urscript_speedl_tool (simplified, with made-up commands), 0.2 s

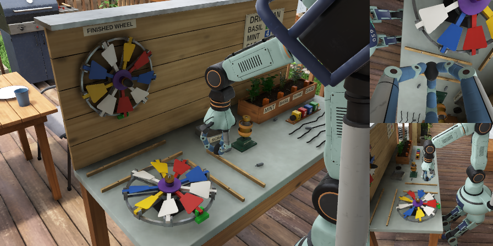R 109 578 865, 1 100 0, -42 0 91, 20, tips 0 -18 145, 16 9 145, -15 9 145. Base. Camera 1607, 0 49 87, 100 0 0

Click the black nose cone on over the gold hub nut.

speedl(in_tool([0.291, 0.042, 0.006, -0.01, -0.01, -0.93]), a=5)
rq_move(197)
set_thumb([0.000, 0.000, 0.000])
set_index([0.000, 0.000, 0.000])
set_middle([0.000, 0.000, 0.000])
set_base([0.000, 0.000, 0.00])
